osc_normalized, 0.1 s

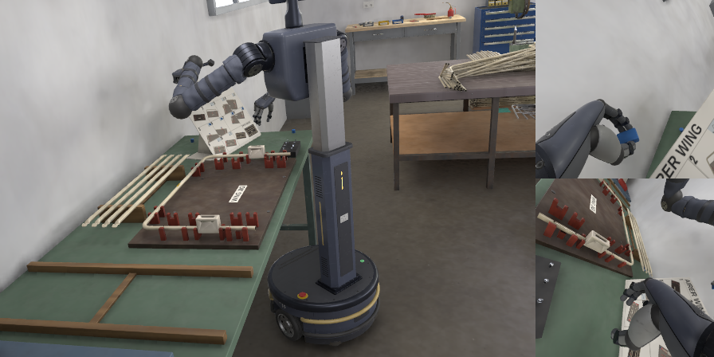R 382 -29 946, 25 9 -97, -13 99 6, 50, tips 15 14 124, 24 79 125, 6 79 125, -10 40 66, -21 39 60. L 619 249 1142, 42 0 -91, -91 0 -42, 18, tips 16 -29 124, 24 -61 126, 7 -62 125, -10 -43 56, -22 -42 51. Base. Camera -1491 1287 1562, 76 -53 -37, -60 -79 -11

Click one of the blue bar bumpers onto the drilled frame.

[0.000, 0.000, 0.000, 0.000, 0.000, 0.000, -0.04, 0.000, 0.000, 0.000, 0.000, 0.000, 0.000, 0.000, 0.000, 0.000, 0.000, 0.000, 0.000, 0.000, 0.000, 0.000, 0.000, 0.000, 0.000, 0.000, 0.000, 0.000, 0.94, 0.000, 0.000, 0.000, 0.000, 0.000, 0.000, 0.000, 0.000, 0.000, 0.000, 0.000, 0.000, 0.000, 0.000, 0.000, -0.002, 0.000, 0.011]
